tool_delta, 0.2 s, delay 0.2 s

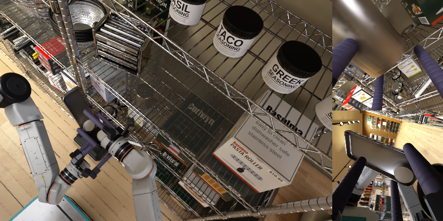R -147 697 331, -77 1 64, 56 50 66, 82. L -111 860 308, 63 -15 76, 71 49 -50, 100. Camera 937, 15 86 48, 99 -17 0

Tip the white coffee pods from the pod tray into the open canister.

R501499484518528500485 L500500500500500500483
